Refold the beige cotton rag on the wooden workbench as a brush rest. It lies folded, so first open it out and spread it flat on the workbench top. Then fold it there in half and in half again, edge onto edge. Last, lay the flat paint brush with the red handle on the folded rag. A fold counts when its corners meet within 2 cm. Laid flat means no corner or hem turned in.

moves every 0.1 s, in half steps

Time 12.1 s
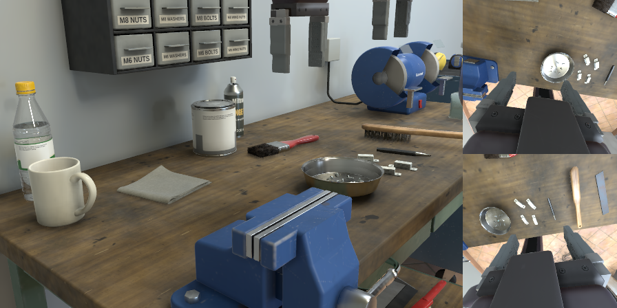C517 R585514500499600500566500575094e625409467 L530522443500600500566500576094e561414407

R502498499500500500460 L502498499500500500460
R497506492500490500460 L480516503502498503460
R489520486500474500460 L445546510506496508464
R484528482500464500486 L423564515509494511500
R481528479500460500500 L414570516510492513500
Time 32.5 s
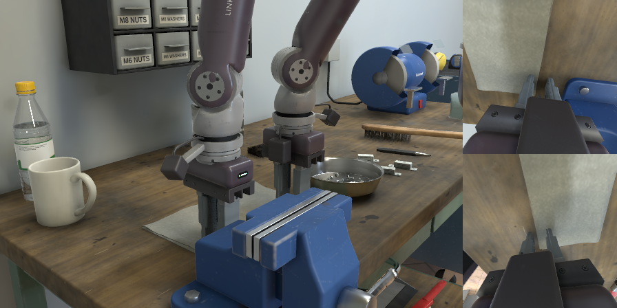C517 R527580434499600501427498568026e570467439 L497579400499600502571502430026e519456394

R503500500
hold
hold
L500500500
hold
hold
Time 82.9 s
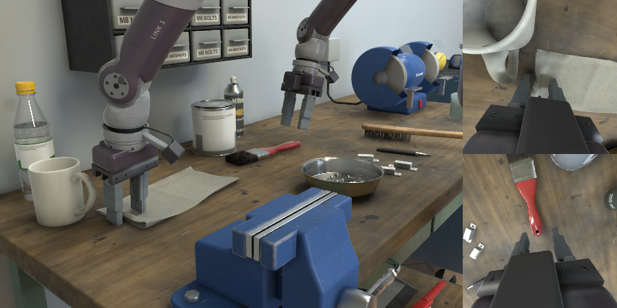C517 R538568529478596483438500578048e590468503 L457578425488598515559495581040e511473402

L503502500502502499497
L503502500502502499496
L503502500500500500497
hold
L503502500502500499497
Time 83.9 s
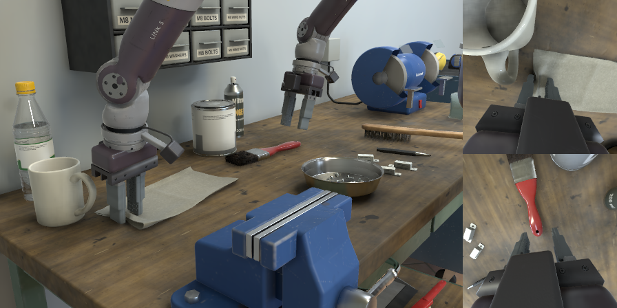C517 R538568529478596483438500578048e590468503 L457578425489598515559495580026e511474402

L503502500501500502497
hold
L503502500500500500497
hold
L502502499500500500497
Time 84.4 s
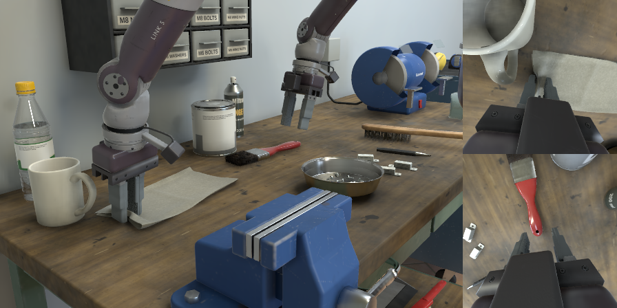C517 R538568529478596483438500578048e590468503 L457578425489598515559495580021e511474402

L502502499502500499500
L503502498505500496497
L503502498509500493500
L502502499508500494497
hold
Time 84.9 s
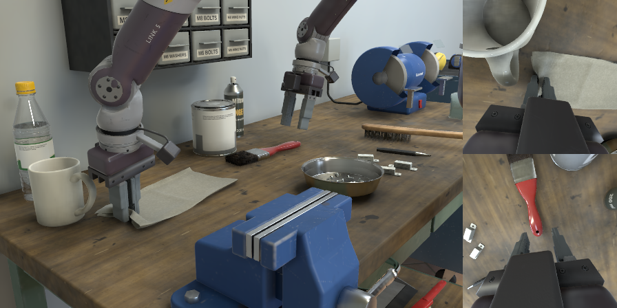C517 R538568529478596483438500578048e590468503 L457578425493598520559488580012e510475400

L503504500501500502497
hold
L503502500500500500497
hold
hold
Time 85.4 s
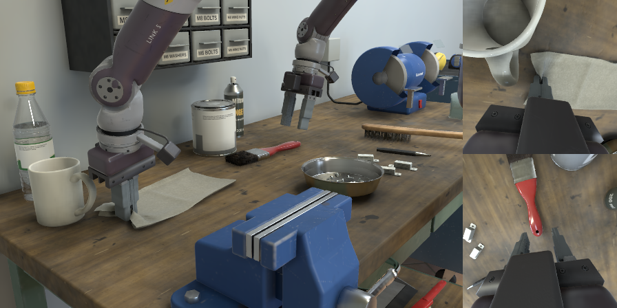C517 R538568529478596483438500578048e590468503 L457578425492598520559488580004e510475400

hold
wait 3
L508466507
L513436513
L510448510
L507478502
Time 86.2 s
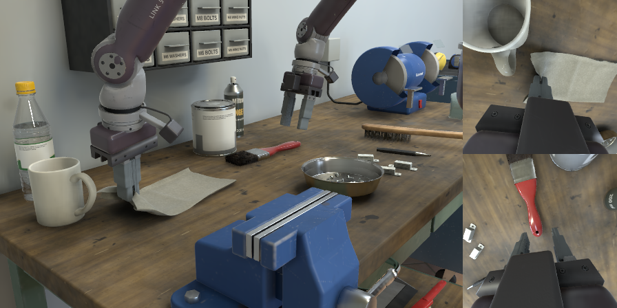C517 R538568529479596483438500578048e590467503 L458570427492598520559489580003e512467401

hold
hold
hold
hold
L515474516488498507500
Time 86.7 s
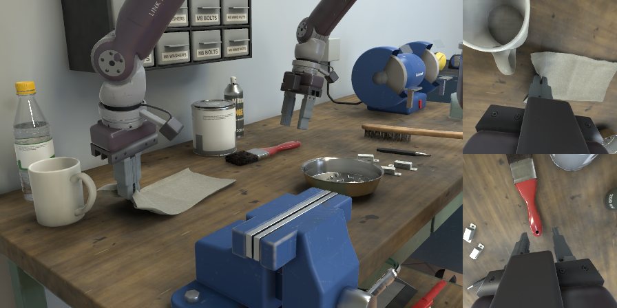C517 R538568529479596483438500578048e590467503 L458570427492598520559488580003e512467401

L527452535477496516500
L537438550476496518500
L541438559479498516495
L546452566480498513500
L549468569480498513500
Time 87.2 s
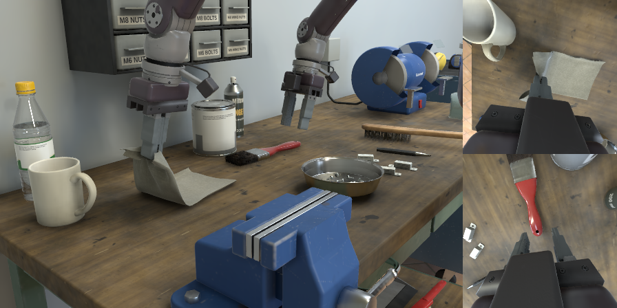C517 R538568529478596483438500578048e590467503 L466557438479598501557511582003e524453415

L551486572480498513500
L553506571480498513500
L549526566483498514500
L543540558484498512500
L533552545487498510500
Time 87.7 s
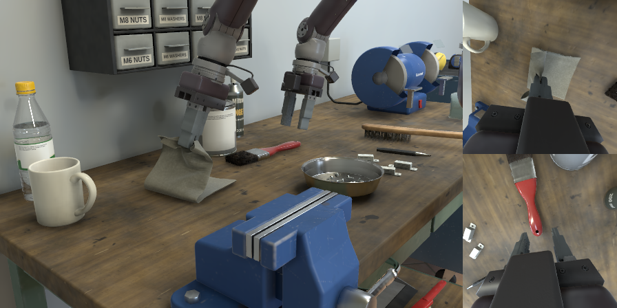C517 R538568529478596483438500578048e590467503 L480560459467592481552535578003e535460433

L526560533492498506500
L520562525496500505500
L515558519498500504500
L509536508
hold
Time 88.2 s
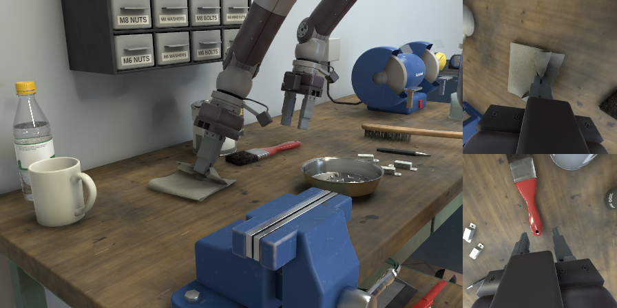C517 R538568529478596483438500578048e590467503 L485574466464590475549541577003e538477440

hold
L502498496
hold
hold
L500498497
L499498496
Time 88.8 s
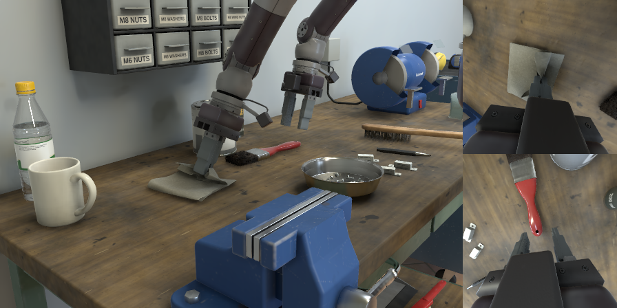C517 R538568529478596483438500578048e590467503 L485575466463590476550540577003e538476440

hold
hold
hold
L496484488492500506500
L490472480484500512500
L490488480480500513500
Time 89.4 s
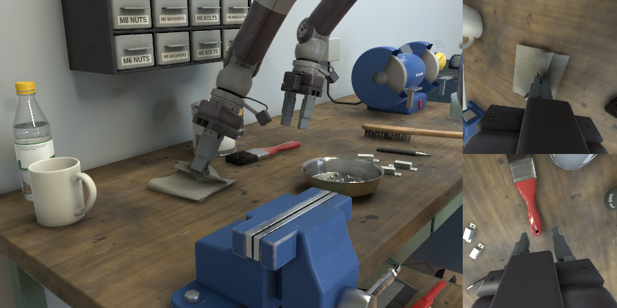C517 R538568529478596483438500578048e590467503 L483573465461588473548545575003e538476440

L493512485478500514500
L498514491486500511500
L499504496
hold
hold
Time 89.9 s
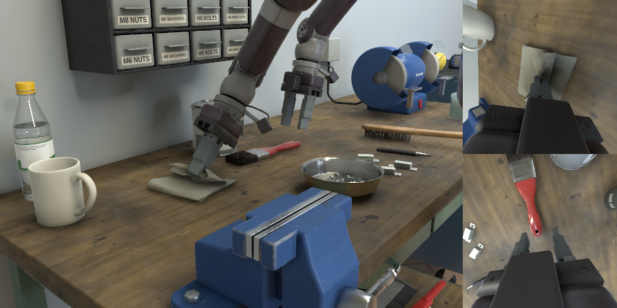C517 R538568529478596483438500578048e590467503 L482574462454581462544557569003e540482442

hold
L502498499500500500525
L502496499
hold
L502494499
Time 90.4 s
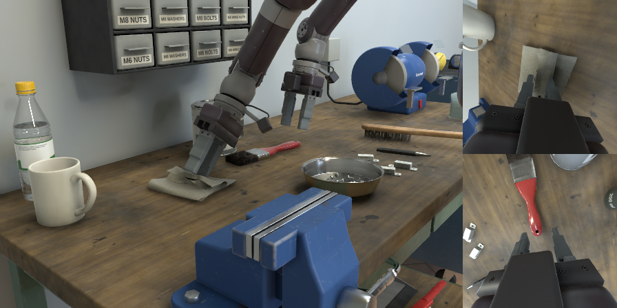C517 R538568529478596483438500578048e590467503 L482574462454581462544557569028e540482442

hold
hold
hold
L503488498515498486527
L504478499530498474500
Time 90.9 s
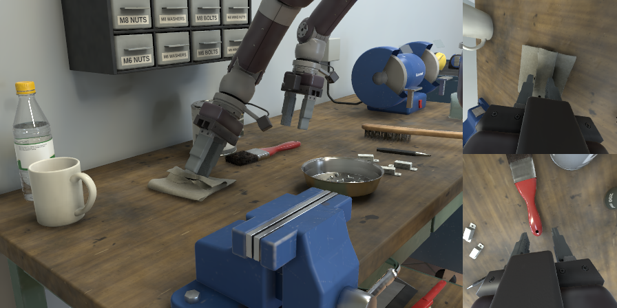C517 R538568529478596483438500578048e590467503 L482573462456582464545556570028e539479441

L504482495537498469500
L503490490537498466500
L503496490539498465500
L501498492539498465500
L500500490539498465500
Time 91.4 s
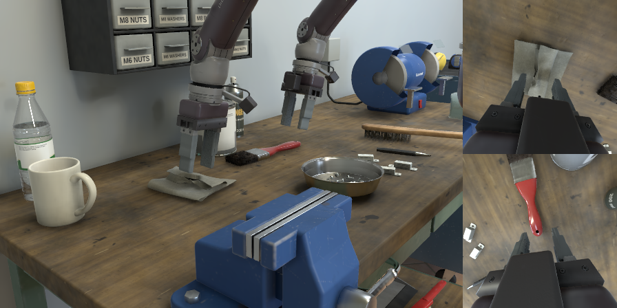C517 R538568529478596483438500578048e590467503 L483571461487599498555509583055e529466429

L499498493537498469500
L499496496524500482500
hold
L503498500503500498500
L503498500
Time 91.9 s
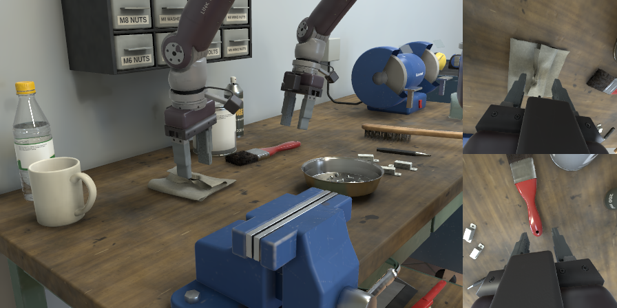C517 R538568529478596483438500578048e590467503 L483571460502599516554486583055e523466422

hold
L503500498498500501519
L503506498491500505500
L502512499482500509500
L499516498477500510500
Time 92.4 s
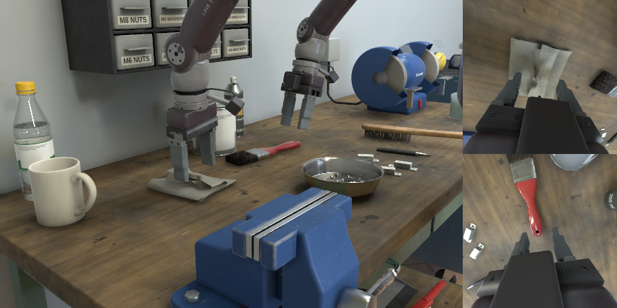C517 R538568529478596483438500578048e590467503 L483572460499600509554493584074e524467425

L499514498479500509500
L502508499487500505500
L502502499
hold
hold
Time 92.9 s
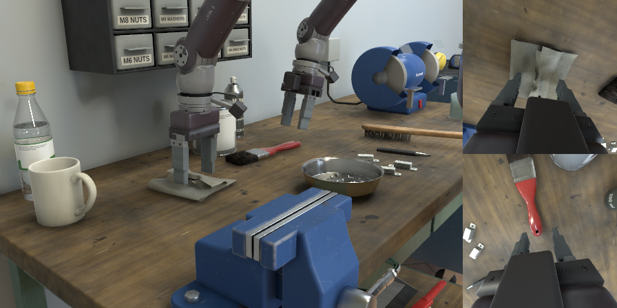C517 R538568529478596483438500578048e590467503 L482575460495600498554504584074e525471428

hold
L502502499
L502506499
L503508498
L503508498
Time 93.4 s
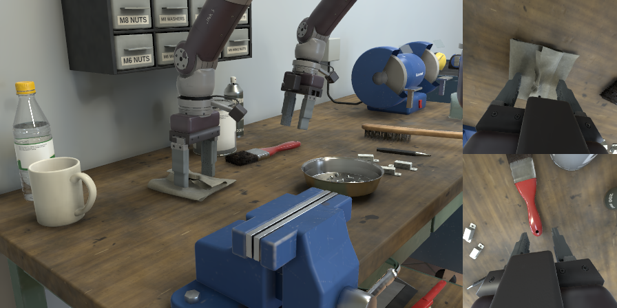C517 R538568529478596483438500578048e590467503 L482576460495600498554504584074e525472428

L502506499
L502506499
L502508499
L502508499
L502498499
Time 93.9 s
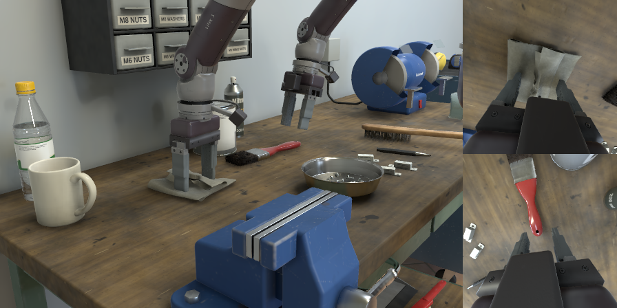C517 R538568529478596483438500578048e590467503 L482578460495600499554504584074e525474429

hold
hold
hold
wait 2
L502498499500500500517
L500498497
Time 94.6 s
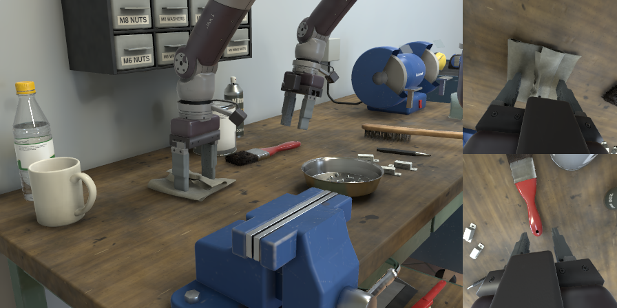C517 R538568529478596483438500578048e590467503 L482578460495600499554504584075e525474429

L499498493
L499500493
L498500494
hold
hold
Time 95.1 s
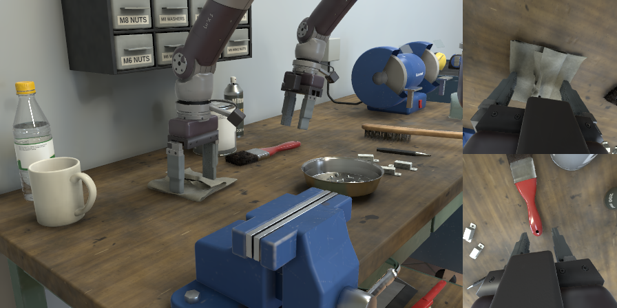C517 R538568529478596483438500578048e590467503 L481578459495600499554504584091e525474428

hold
L504486505509500495500
L507476512519500488500
L513482520519500488500
L517494525515500491500
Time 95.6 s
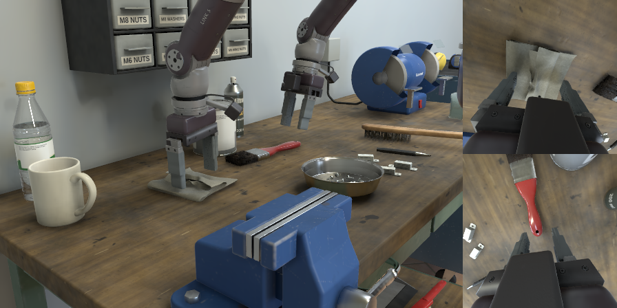C517 R538568529478596483438500578048e590467503 L483575462501600508554492584091e523471426

L520500525511500494500
L520500525508500497500
L520496525
L518496524503500498500
L518494524
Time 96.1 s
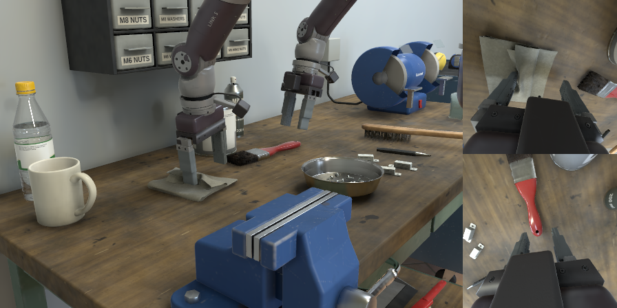C517 R538568529478596483438500578048e590467503 L487575470505599515554485583091e525472428

L517494522503500498500
L517494522
L518494524
L518494524502500499500
L519494521
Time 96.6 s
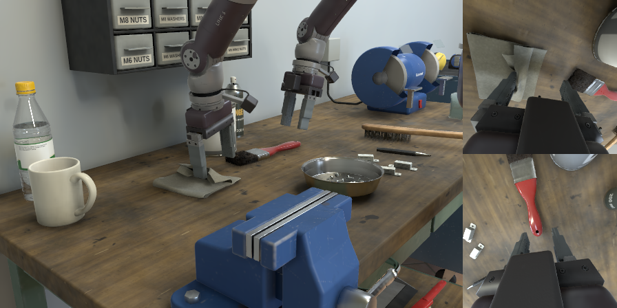C517 R538568529478596483438500578048e590467503 L492574476506598516554483583091e528473431

L513496513
hold
hold
hold
hold
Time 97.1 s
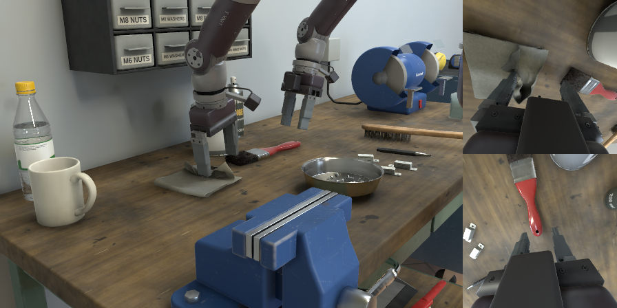C517 R538568529478596483438500578048e590467503 L493574478506598516554483583091e528473432

hold
hold
hold
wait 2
L502484499
L503472500
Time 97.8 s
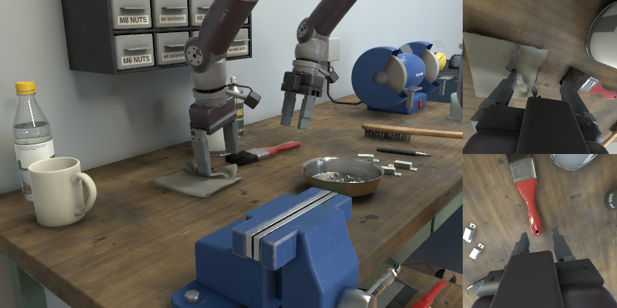C517 R538568529478596483438500578048e590467503 L493573478506598516554483583091e529472432

L506468501
L506472501
L503480500
hold
hold
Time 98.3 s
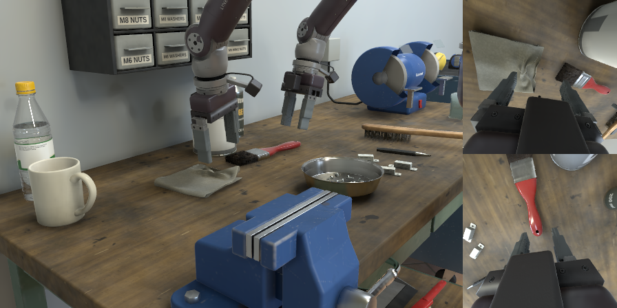C517 R538568529478596483438500578048e590467503 L494567479506598517554483583091e529467432

hold
hold
hold
L482502474494502505460
L461508450487504510460
L453510440486504511465
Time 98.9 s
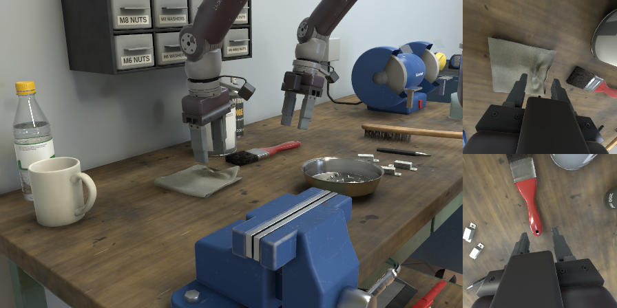C517 R538568529478596483438500578048e590467503 L488569472502599510556490582044e528468430

L456512443486504511500
L463522453491502507500
L473528465495502504500
L487518480
L497504492498500501500
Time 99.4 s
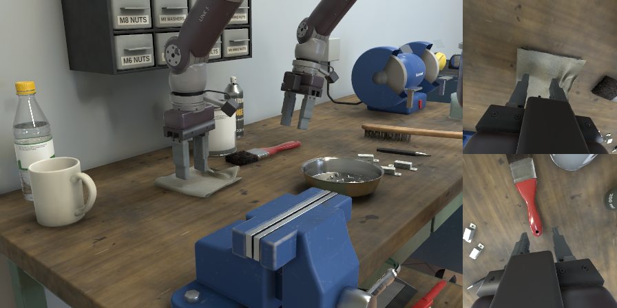C517 R538568529479596483438500578048e590467503 L480574463498600505558497582044e524472427

hold
hold
hold
hold
L502510499
L502520499
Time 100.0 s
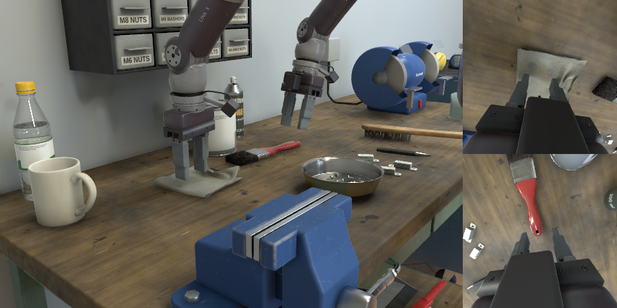C517 R538568529478596483438500578048e590467503 L480575463498600504558498582044e524473427

L503518498
L502510499
L502506499
L502500499
hold
hold
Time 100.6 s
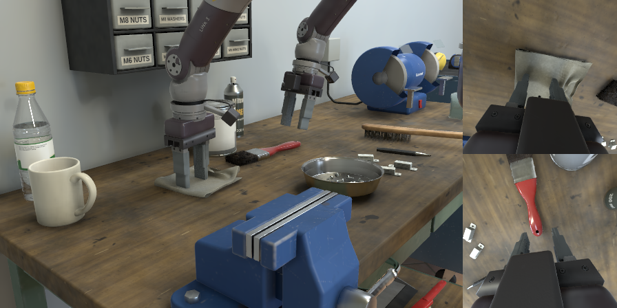C517 R538568529478596483438500578048e590467503 L480578463498600504558498582044e524476428

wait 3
L502500499
hold
hold
L502500499500500500540
L502500499500500500540
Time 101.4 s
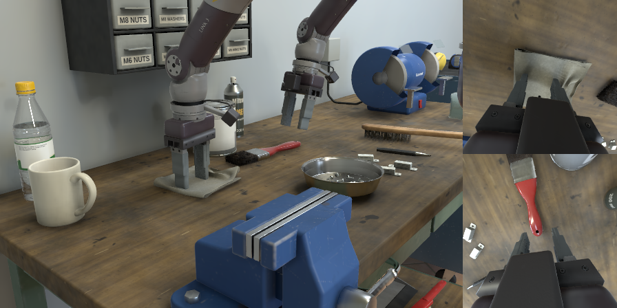C517 R538568529478596483438500578048e590467503 L480578463498600504557498582049e523476428

L503500498500500500540
L503500498500500500512
hold
hold
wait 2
L504486499
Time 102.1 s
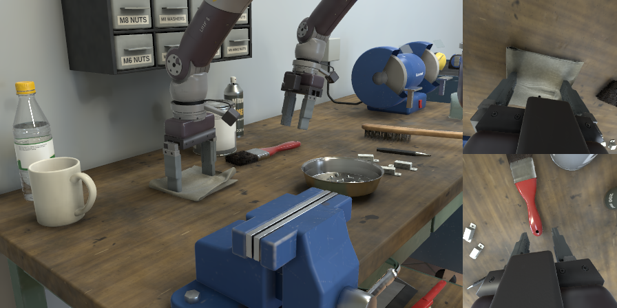C517 R538568529478596483438500578048e590467503 L480578463498600504557498582091e524476428

L508470501
L513460507
L519460511
L516476508
hold
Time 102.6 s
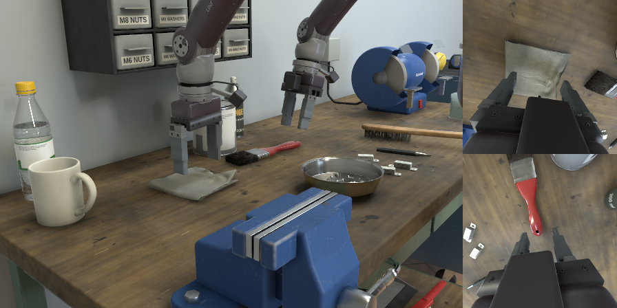C517 R538568529478596483438500578048e590467503 L484570465498600504557498582092e526469428

L502498499
hold
L505498494500502500480
L526500478497510500500
L546502459492520499500
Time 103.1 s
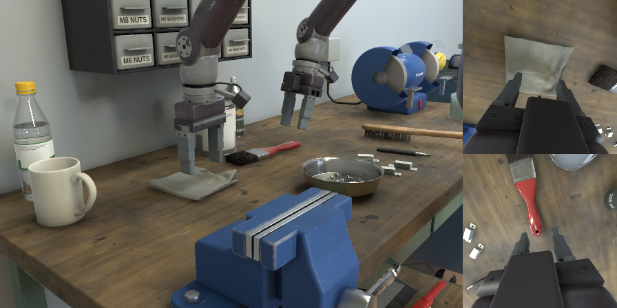C517 R538568529479596483438500578048e590467503 L487571462499600502562499579072e527467428

L555502450490524497500
L554504453490522497500
L539516465492518499500
L522526480494510499500
L506526495
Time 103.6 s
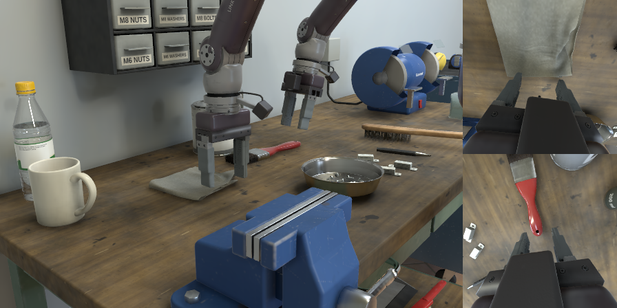C517 R538568529478596483438500578048e590468503 L497575453499600495573503568072e530462428

L495520504
L495510504
L500502500
hold
hold
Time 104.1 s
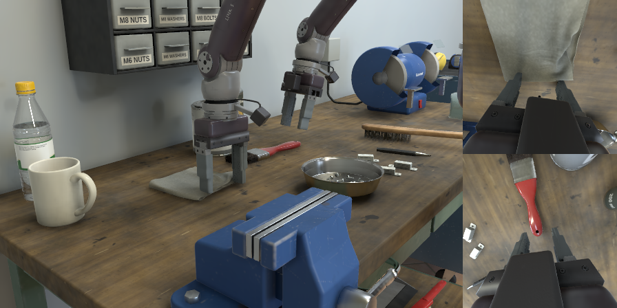C517 R538568529478596483438500578048e590467503 L496577454500600495573503568072e529466428

hold
hold
hold
L500498500
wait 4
L502500499
L502504499
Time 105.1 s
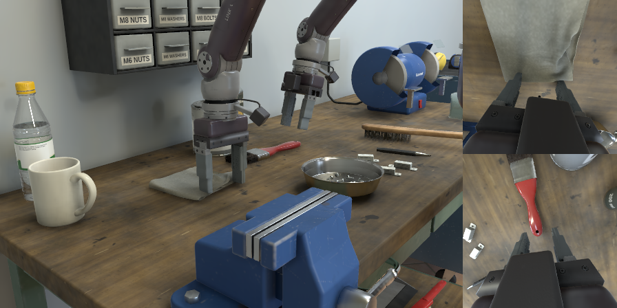C517 R538568529478596483438500578048e590467503 L496578454500600495573503568072e529466429

L502504499
L502504499
L503504498
L502498499
hold
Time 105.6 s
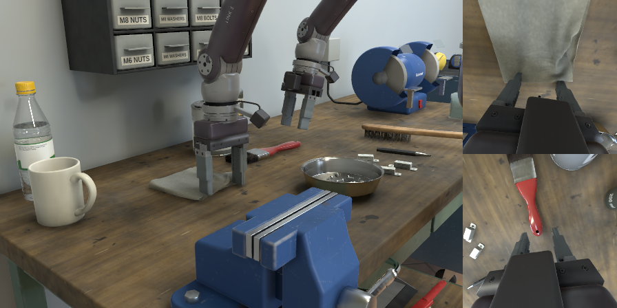C517 R538568529478596483438500578048e590467503 L496578454500600496573503568072e529467429

hold
hold
hold
hold
L503500498502502499500
hold
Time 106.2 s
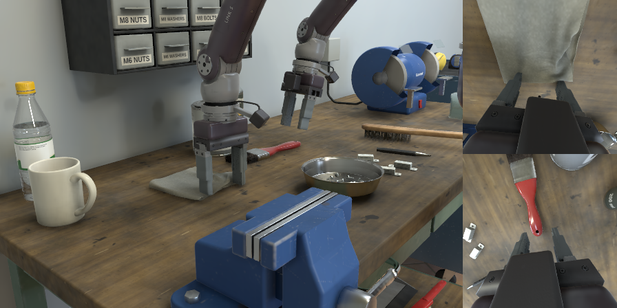C517 R538568529478596483438500578048e590467503 L496578454500600496574502567072e529467429

L502500496502500499500
hold
hold
hold
L500500497500500500521
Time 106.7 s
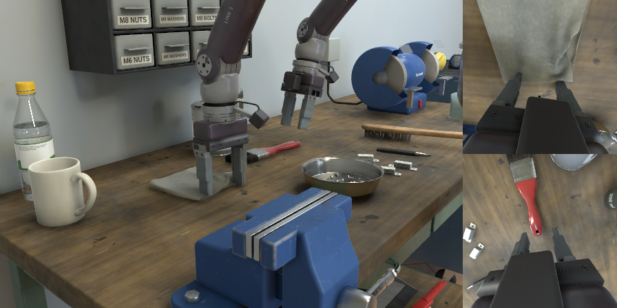C517 R538568529478596483438500578048e590467503 L496579454501600497574502568073e528467428

L496500495
L495498494
L498498494
hold
hold
hold
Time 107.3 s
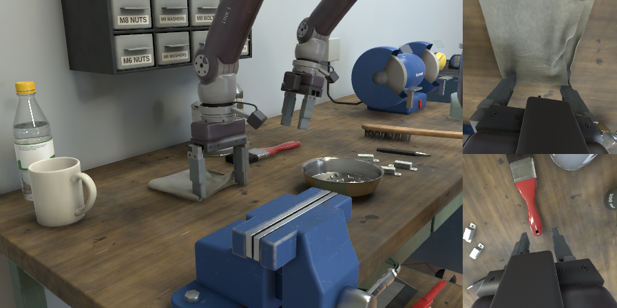C517 R538568529478596483438500578048e590467503 L495578453501600497574502568093e528467427

L499480498
L499462498
L496450501
L492452503
L494470502
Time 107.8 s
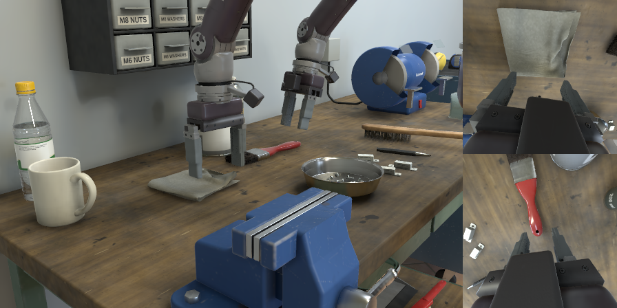C517 R538568529478596483438500578048e590467503 L493568454500600497574502568093e529460426

L500490500
L502498499
L502498499
L500498500500504500471
L500500510500526500500
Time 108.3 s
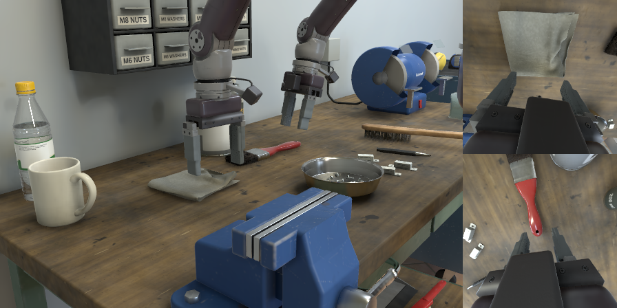C517 R538568529478596483438500578048e590467503 L493568454501600497574502567093e529459426

L498502520500550500500
L497504525503560500500
L497504525503560500500
L496504524502560499500
L496504524502562499500
